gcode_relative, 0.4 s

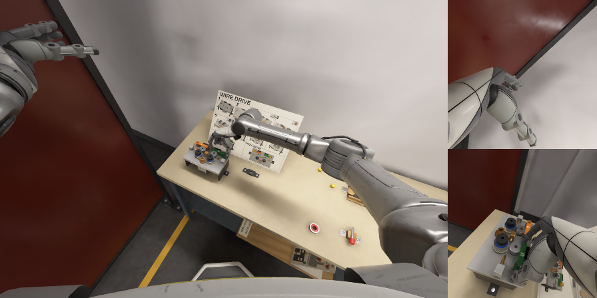R 648 -5 112, -25 16 -96, 58 82 -2, 46, tips 12 8 134, 17 92 135, 7 49 67, -11 47 60. L 552 291 635, 83 -56 -10, -56 -82 -7, 104, tips 9 10 133, 25 -112 135, 6 -113 135, -11 -113 131. Base. Camera 132 -2 781, 62 -3 -78, -5 -100 0

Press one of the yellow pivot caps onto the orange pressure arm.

T1 G91 G1 X-0.2 Y0.5 Z12.2 A0.0 B0.0 C0.0 S52.4
T1 M100 (thumb) -0.7 -4.0 0.0
T1 M100 (index) 0.0 5.1 -0.3
T1 M100 (middle) 0.0 0.4 7.2
T1 M100 (ring) 0.0 -1.7 7.1
